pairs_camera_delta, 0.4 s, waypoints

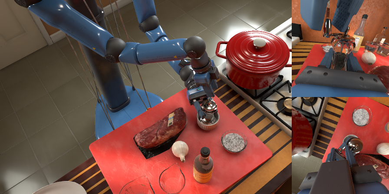R 258 -27 1055, 43 63 65, -40 78 -48, 32. L 254 65 1094, 28 76 -58, -95 30 -7, 45. Camera 1046, -12 -57 -81

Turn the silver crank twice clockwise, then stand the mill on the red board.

R: position x=+0 y=+0 z=+0 rotation rx=+0.1 ry=-0.1 rz=+0.0 grip=-5 | L: position x=+0 y=+1 z=+1 rotation rx=+0.3 ry=+0.1 rz=+0.0 grip=-10
